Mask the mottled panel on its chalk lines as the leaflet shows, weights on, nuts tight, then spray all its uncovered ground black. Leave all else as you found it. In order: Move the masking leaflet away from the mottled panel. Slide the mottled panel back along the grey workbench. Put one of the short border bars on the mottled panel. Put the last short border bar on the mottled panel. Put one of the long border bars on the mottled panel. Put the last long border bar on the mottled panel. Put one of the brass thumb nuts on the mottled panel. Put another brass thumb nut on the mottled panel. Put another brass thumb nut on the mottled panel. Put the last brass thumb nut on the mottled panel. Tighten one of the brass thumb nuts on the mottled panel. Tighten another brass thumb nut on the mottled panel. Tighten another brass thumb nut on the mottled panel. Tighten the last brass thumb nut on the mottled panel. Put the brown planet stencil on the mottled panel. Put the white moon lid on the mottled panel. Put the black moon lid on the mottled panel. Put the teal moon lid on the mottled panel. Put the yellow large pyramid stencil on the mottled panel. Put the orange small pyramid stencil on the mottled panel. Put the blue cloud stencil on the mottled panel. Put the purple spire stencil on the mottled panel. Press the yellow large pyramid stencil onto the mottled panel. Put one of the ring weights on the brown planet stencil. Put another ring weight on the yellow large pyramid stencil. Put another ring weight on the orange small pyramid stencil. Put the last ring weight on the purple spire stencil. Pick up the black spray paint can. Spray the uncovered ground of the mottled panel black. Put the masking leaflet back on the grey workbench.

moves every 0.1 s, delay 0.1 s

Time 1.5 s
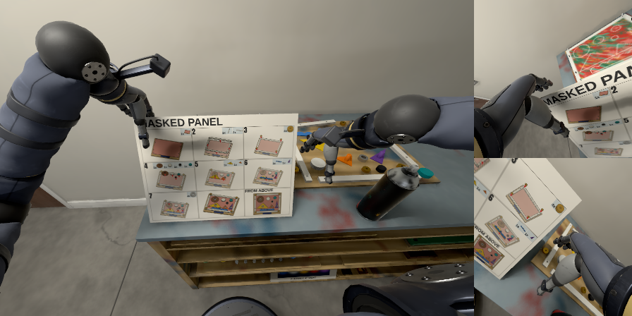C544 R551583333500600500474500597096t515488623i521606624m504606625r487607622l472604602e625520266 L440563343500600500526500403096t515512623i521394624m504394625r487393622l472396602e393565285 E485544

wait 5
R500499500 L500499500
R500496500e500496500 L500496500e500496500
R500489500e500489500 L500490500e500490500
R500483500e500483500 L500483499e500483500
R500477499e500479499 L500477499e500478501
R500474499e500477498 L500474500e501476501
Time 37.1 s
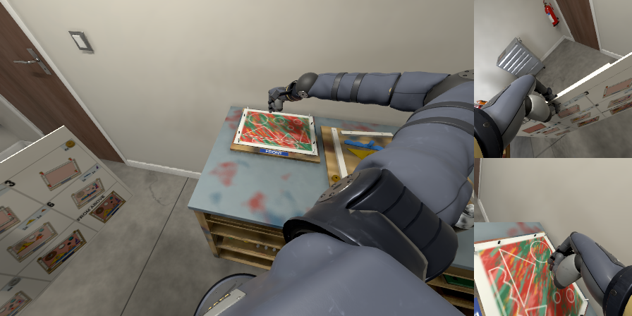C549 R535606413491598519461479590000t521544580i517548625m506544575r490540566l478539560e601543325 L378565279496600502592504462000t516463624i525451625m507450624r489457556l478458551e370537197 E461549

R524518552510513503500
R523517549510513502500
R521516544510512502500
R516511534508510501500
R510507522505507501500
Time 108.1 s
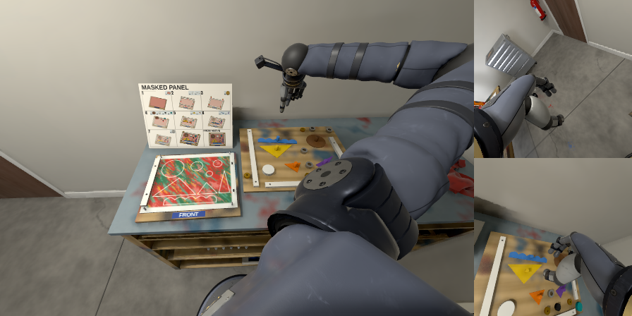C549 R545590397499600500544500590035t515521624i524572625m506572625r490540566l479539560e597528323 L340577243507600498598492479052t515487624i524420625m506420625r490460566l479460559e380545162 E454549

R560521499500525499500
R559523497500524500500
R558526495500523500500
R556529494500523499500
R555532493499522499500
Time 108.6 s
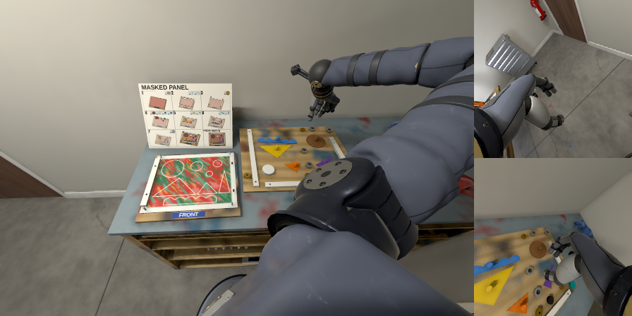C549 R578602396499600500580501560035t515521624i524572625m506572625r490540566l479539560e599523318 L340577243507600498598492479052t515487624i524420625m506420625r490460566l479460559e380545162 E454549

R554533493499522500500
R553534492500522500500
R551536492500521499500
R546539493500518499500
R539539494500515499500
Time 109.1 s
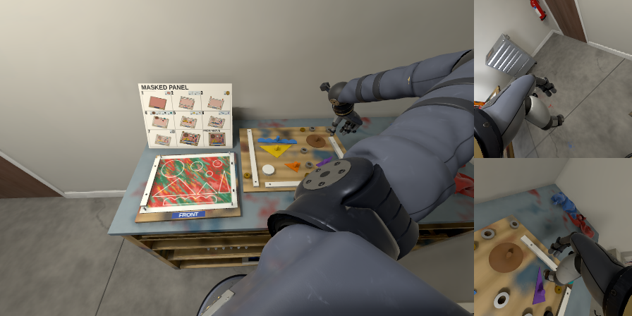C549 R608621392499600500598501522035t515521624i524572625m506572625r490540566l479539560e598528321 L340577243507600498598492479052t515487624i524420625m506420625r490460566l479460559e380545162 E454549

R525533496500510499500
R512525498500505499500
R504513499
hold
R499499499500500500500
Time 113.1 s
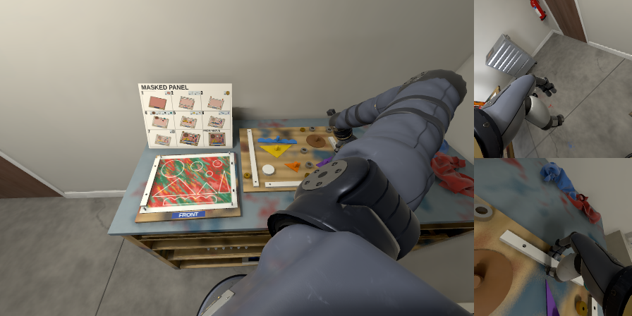C549 R621649390500600500600500505018t515530624i524563625m506563625r490541557l478541551e593543332 L340577243507600498598493479052t515487624i524420625m506420625r490460566l479460559e380545162 E454549

R497467502500498500500
R491457505500495500500
R478460514500488500500
R462472525500480500500
R453485533499474500500
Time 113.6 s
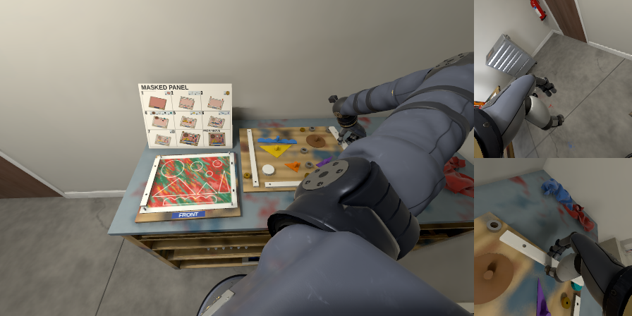C549 R616632394500600501599500514018t515530624i524563625m506563625r490543556l478542551e596534326 L340577243507600498598493479052t515487624i524420625m506420625r490460566l479460559e379545162 E454549

R450494535499472500500
R450499533500473500500
R451500529501473501500
R452499524501472501500
R453499520501472500500
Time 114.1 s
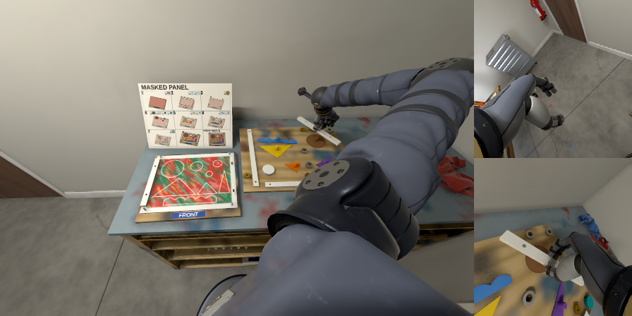C549 R589627410500600499580500560018t515530624i524563625m506563625r490543556l478542551e594538330 L340577243507600498598493479052t515487624i524420625m506420625r490460566l479460559e380545162 E454549

R454500515500473500500
R456500511500473500500
R458500507501473501500
R458500503500473501500
R458499499500473500500
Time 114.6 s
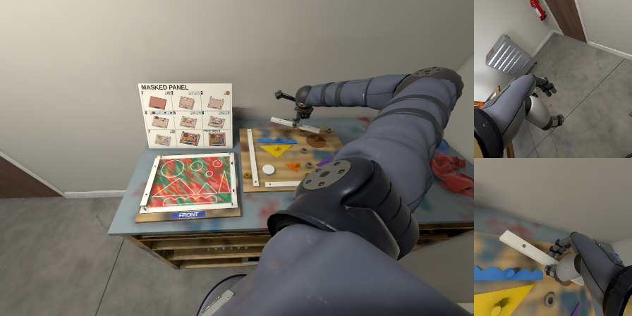C549 R564627418500600500539500592018t515530624i524563625m506563625r490543556l478542551e592543333 L340577243507600498598493479052t515487624i524420625m506420625r490460566l479460559e380545162 E454549

R460499496501473500500
R461500493500472501500
R462500491500472501500
R462500487500473501500
R463500484500473500500
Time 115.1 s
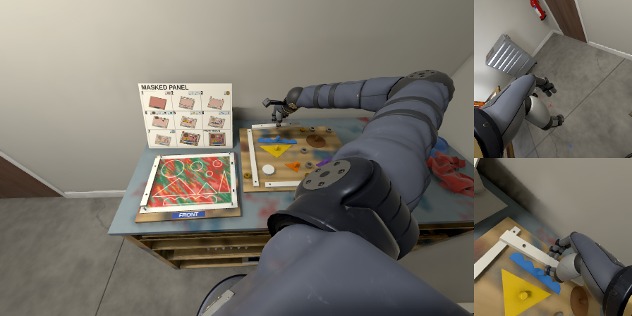C549 R542627416500600500487500599018t515530624i524563625m506563625r490543556l478542551e591545334 L340577243507600498598493479052t515487624i524420625m506420625r490460566l479460559e380545162 E454549

R464500481500473500500
R465499478500473500500
R466500474500472500500
R467500470500472500500
R467500465500473501500
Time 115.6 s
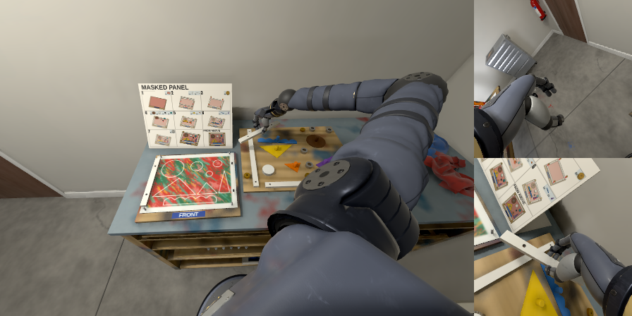C549 R522627404501600500439500579018t515530624i524563625m506563625r490543556l478542551e590546335 L340577243507600498598493479052t515487624i524420625m506420625r490460566l479460559e380545162 E454549

R468500461500473501500
R470500457500472500500
R472500452499472500500
R472502448499472500500
R473505446500473500500
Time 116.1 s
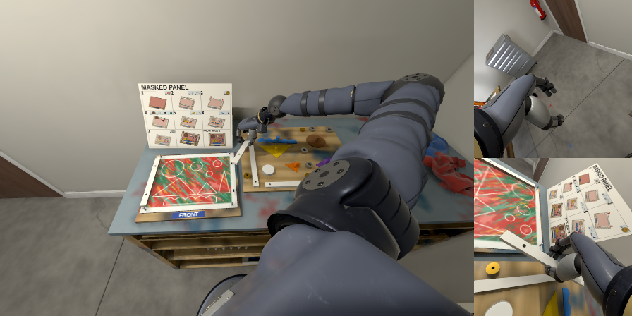C549 R505627382500600501408500538018t515530624i524563625m506563625r490543556l478542551e590547336 L340577243507600498598493479052t515487624i524420625m506420625r490460566l479460559e380545162 E454549

R475512449500475500500
R477521455499477500500
R484526468499483500500
R492525486500492500500
R498517496500498500500
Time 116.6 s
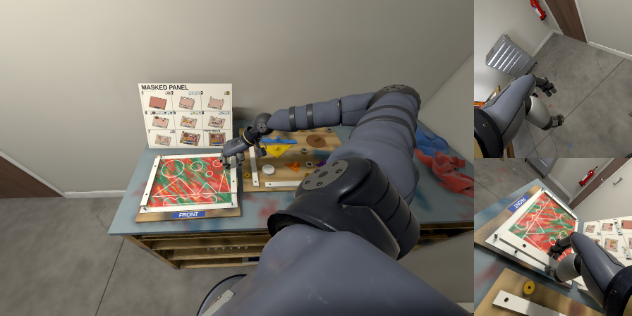C549 R493636357500600500400500495018t515530624i524563625m506563625r490543556l478542551e586555339 L340577243507600498598493479052t515487624i524420625m506420625r490460566l479460559e380545162 E454549

R500507499
hold
hold
hold
hold
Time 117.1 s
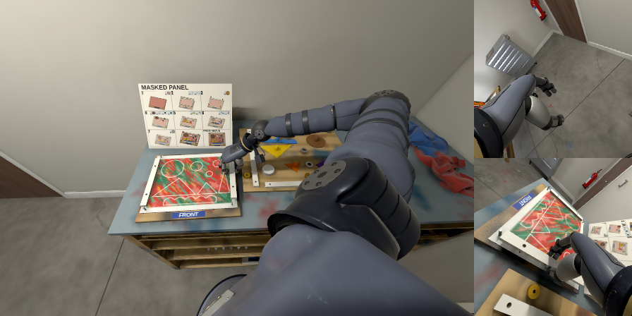C549 R492640356500600500400500493018t515530624i524563625m506563625r490543556l478542551e585558340 L340577243507600498598493479052t515487624i524420625m506420625r490460566l479460559e380545162 E454549

Ri500495499
hold
hold
hold
hold
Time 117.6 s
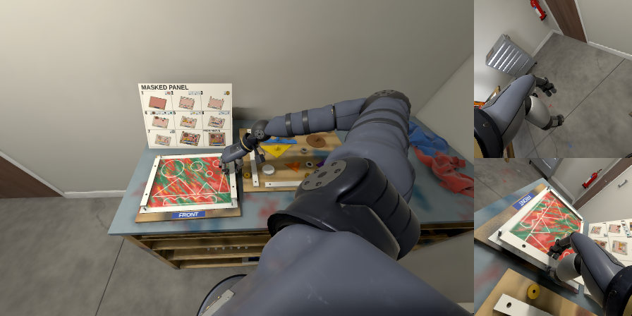C549 R492640356500600500400500493018t515530624i524563626m506563625r490543556l478542551e585558340 L340577243507600498598493479052t515487624i524420625m506420625r490460566l479460559e380545162 E454549

hold
hold
hold
hold
hold
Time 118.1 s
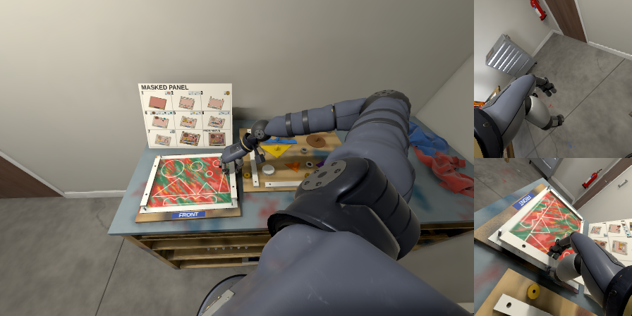C549 R492640356500600500400500493018t515530624i524563626m506563625r490543556l478542551e585558340 L340577243507600498598493479052t515487624i524420625m506420625r490460566l479460559e380545162 E454549

hold
hold
hold
hold
hold
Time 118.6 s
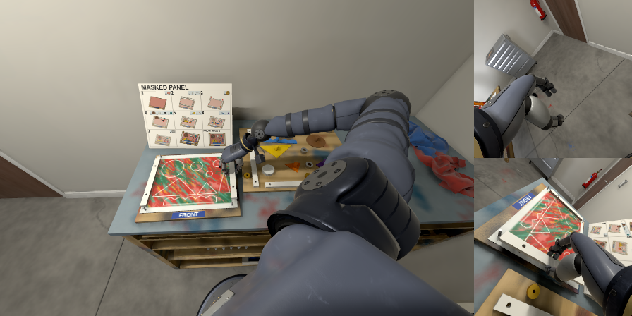C549 R492640356500600500400500493018t515530624i524563626m506563625r490543556l478542551e585558340 L340577243507600498598493479052t515487624i524420625m506420625r490460566l479460559e380545162 E454549

hold
hold
hold
hold
hold
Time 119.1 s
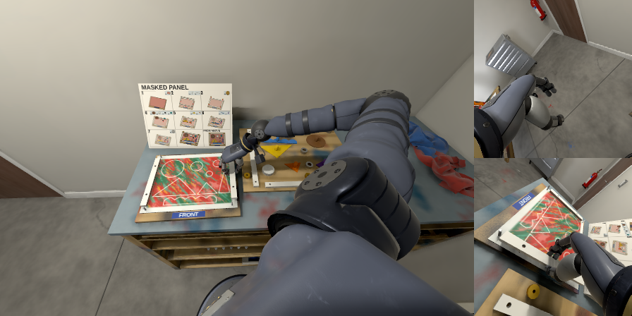C549 R492640356500600500400500493018t515530624i524563626m506563625r490543556l478542551e585558340 L340577243507600498598493479052t515487624i524420625m506420625r490460566l479460559e380545162 E454549

hold
hold
R501504501498501500500
R502508502496501500500
R501508501497501500500
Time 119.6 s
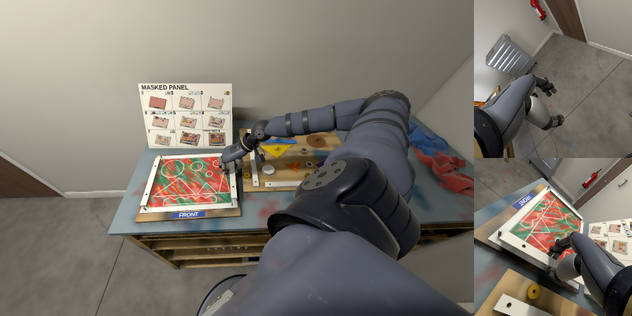C549 R492641356500600499400500494018t515530624i524563626m506563625r490543556l478542551e584558340 L340577243507600498598493479052t515487624i524420625m506420625r490460566l479460559e380545162 E454549

R501507500
R501506500
R500506500
hold
hold
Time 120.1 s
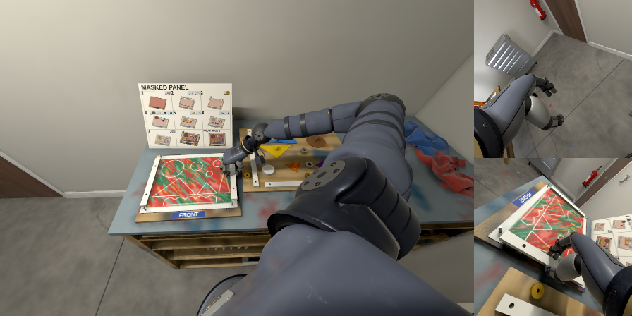C549 R493645356500600497400500495018t515530624i524563626m506563625r490543556l478542551e584561340 L340577243507600498598493479052t515487624i524420625m506420625r490460566l479460559e380545162 E454549

hold
hold
hold
hold
hold
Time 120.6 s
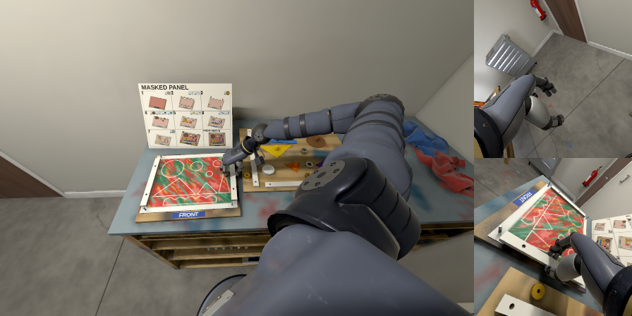C549 R493645356500600497400500495018t515530624i524563626m506563625r490543556l478542551e583561340 L340577243507600498598493479052t515487624i524420625m506420625r490460566l479460559e380545162 E454549

hold
hold
hold
hold
hold
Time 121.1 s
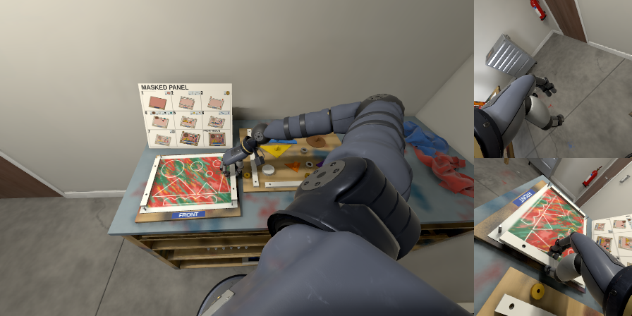C549 R493645356500600497400500495018t515530624i524563626m506563625r490543556l478542551e583561340 L340577243507600498598493479052t515487624i524420625m506420625r490460566l479460559e380545162 E454549

R500501500
R500504500
R500506500t501508498i499496499m499497499
R500504500t500503500i500499500m500499500
Rt500499500i500501500m500501500
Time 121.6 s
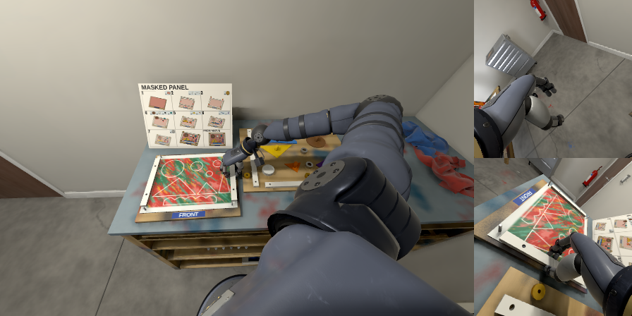C549 R493647357500600497400500495018t515530624i524563626m506563625r490543556l478542551e583562340 L340577243507600498598493479052t515487624i524420625m506420625r490460566l479460559e380545162 E454549

Rt500498500i500502500m500502500
Rt500497500i500503500m500504500
Rt500496500i500504500m500504500
Rt500495500i500507500m500505500r500500503l501498502
Rr500499504l501498505
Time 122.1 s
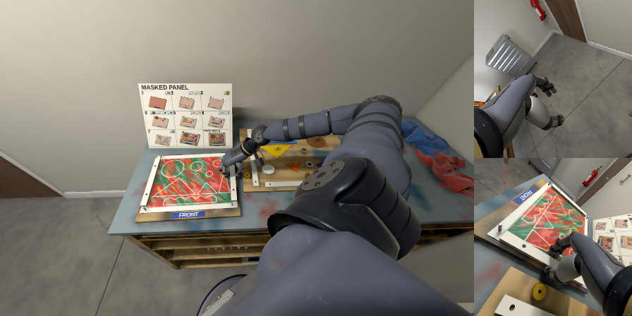C549 R493647357500600497400500495025t515527624i524566626m506567625r490543556l478542551e583562340 L340577243507600498598493479052t515487624i524420625m506420625r490460566l479460559e380545162 E454549

Rr500498507l500499504
Ri499500499r500499504l500499503
R500498500r500500503
R500487500r500500502l500500502
R501473501t500499500i500501500m500501500l500500502
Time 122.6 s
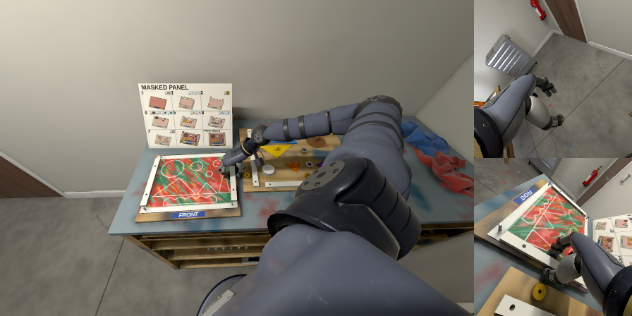C549 R493647356500600497400500495033t515523624i524571625m506570625r490541562l478539556e583562340 L340577243507600498598493479052t515487624i524420625m506420625r490460566l479460559e380545162 E454549

R503459504r500500502
R507454510m500501500r500500502l501500502
R517468524501500500500
R527487538r500499501
R534497549501501500500
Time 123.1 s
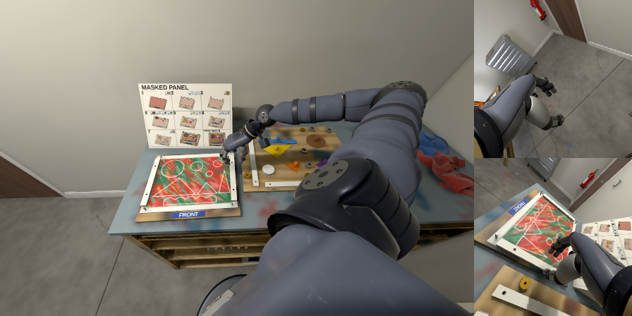C549 R496628362500600498400500495034t515522624i523572625m506572625r490541566l479539559e588551338 L340577243507600498598493479052t515487624i524420625m506420625r490460566l479460559e380545162 E454549

R536501553
R532507547501500500500
R525514537501500500500
R515521521
R506523508
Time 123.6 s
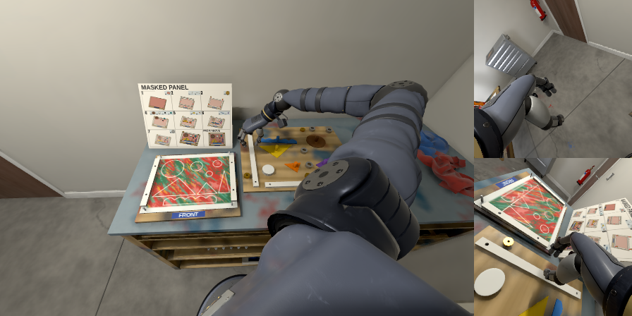C549 R513630387499600499400499495034t515522624i523572625m506572625r490540566l479539559e587553338 L340577243507600498598493479052t515487624i524420625m506420625r490460566l479460559e379545162 E454549

R502515502501500499500
hold
R500500499
R500500499
hold
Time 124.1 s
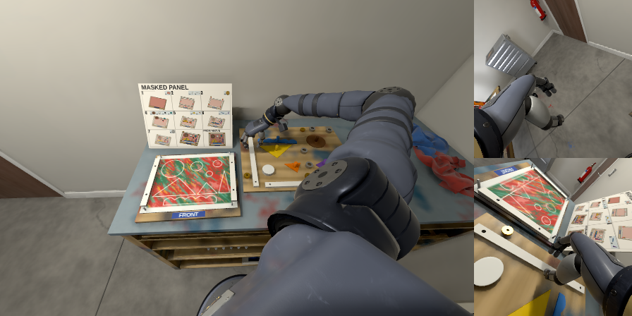C549 R515637389500600500400500496034t515522624i523572625m506572625r490540566l479539559e585556339 L340577243507600498598493479052t515487624i524420625m506420625r490460566l479460559e380545162 E454549

hold
hold
R499509500
R499518499
R499522499
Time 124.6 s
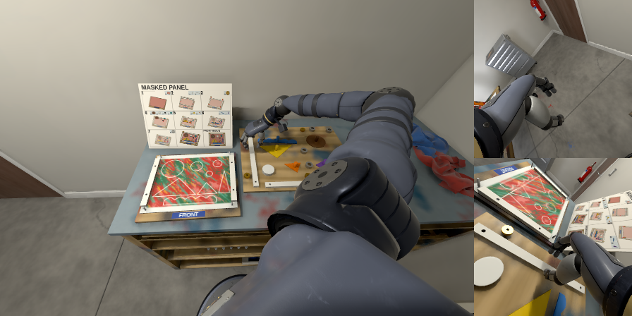C549 R515638389500600500400500496034t515522624i523572625m506572625r490540566l479539559e585557340 L340577243507600498598493479052t515487624i524420625m506420625r490460566l479460559e380545162 E454549

R499521500t500502500i500498500m500498500
R500517500t501505499i500499500
R500512500t500502500i500498500
R500506499t500503500m500499500
Rt500499500
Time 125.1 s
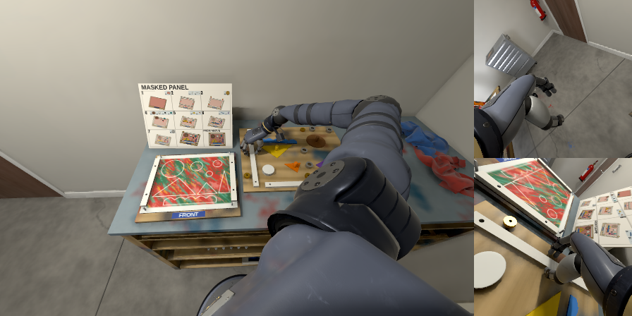C549 R515648389500600500400500496030t515525624i523570625m506570625r490540566l479539559e583562341 L340577243507600498598493479052t515487624i524420625m506420625r490460566l479460559e380545162 E454549

R500500500t500499500
Rt500503500i500497500m500496500
Ri500496500m500495500
R500500500t500504500i500496500m500495500
Rt500499500i500496500m500495500
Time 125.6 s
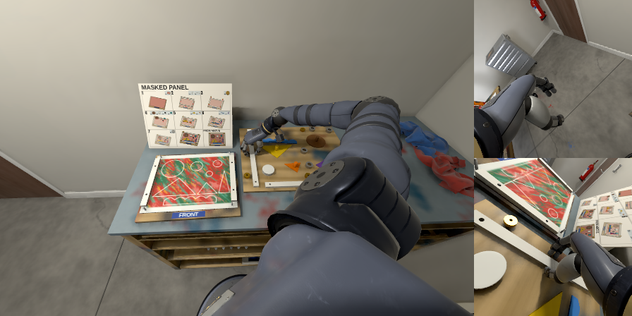C549 R515649389500600500400500496025t515527624i523567625m506566625r490540566l479539559e582562341 L340577243507600498598493479052t515487624i524420625m506420625r490460566l479460559e380545162 E454549

Ri500496500m500495500
R500500500500501500500i500496500m501500500
Ri500496500m500501500
Ri500496500
Rt500503500i500499500m500498500
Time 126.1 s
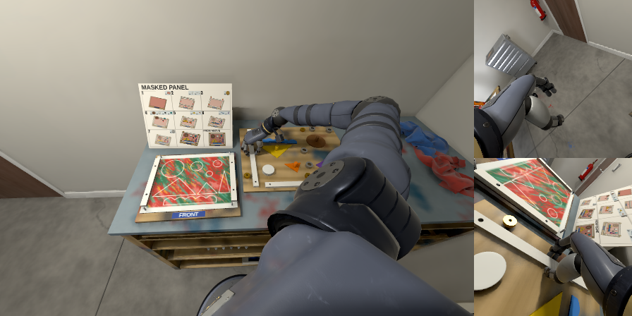C549 R514649389500600500400500496021t515526624i524562625m507563625r490540566l479539559e583562341 L340577243507600498598493479052t515487624i524420625m506420625r490460566l479460559e380545162 E454549

Rt500508499i500498499m500495499r500500498l500500499
Rt501511498i499497499m500494498r500500497l500500497
Ri499496498
Rt501511497i499494498m500494498r500500497l501500497
Rr500500497
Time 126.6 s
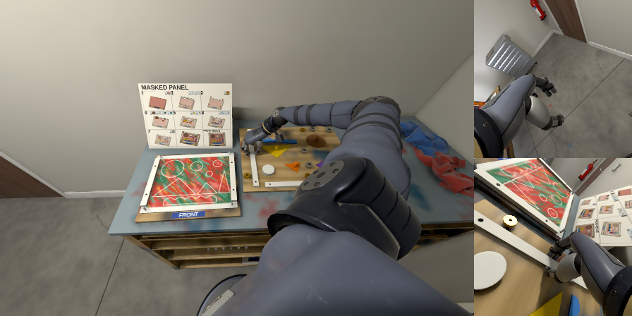C549 R515649389500600500400500496018t515528624i523561625m507561625r490540563l479539557e583562341 L340577243507600498598493479052t515487624i524420625m506420625r490460566l479460559e380545162 E454549

Rl501501498
Rr500500497l500500498
hold
Ri499495499m499495498r500501497l500500498
hold
